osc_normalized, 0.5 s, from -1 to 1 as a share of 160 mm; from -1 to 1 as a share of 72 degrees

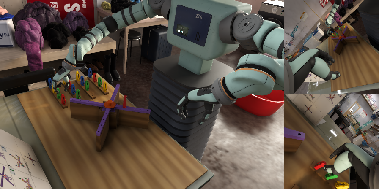R 553 -317 106, 0 1 -100, 100 0 0, 15, tips 13 20 104, 12 58 105, 5 37 62. L 417 336 341, 0 -1 -100, -34 94 -1, 31, tips 12 -18 104, 18 -61 105, 4 -62 105. Base. Camera 831 578 703, -56 -62 -55, -78 62 9

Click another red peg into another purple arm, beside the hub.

[0.000, -0.004, -0.031, -0.005, 0.004, -0.002, 0.63, 0.000, 0.000, 0.000, 0.000, 0.000, 0.000, 0.000, 0.000, 0.000, 0.000, 0.000, 0.000, 0.000, 0.000, 0.000, 0.23, 0.000, 0.000, 0.000, 0.000, 0.000, 0.000, 0.000, 0.000, 0.000, 0.000, 0.000, 0.000]
